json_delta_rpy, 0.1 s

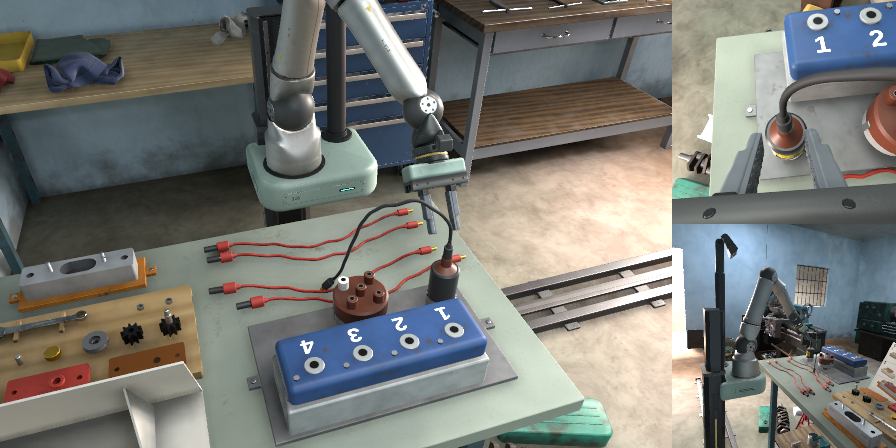R 551 173 182, 64 -2 -77, -3 -100 0, 36. Base. Camera 1272 -255 819, -76 23 -61, 29 96 -1

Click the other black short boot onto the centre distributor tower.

{"arm": {"position": {"x": -25.1, "y": -0.7, "z": 4.3}, "rotation": {"roll": -2.0, "pitch": 1.9, "yaw": 0.9}}}
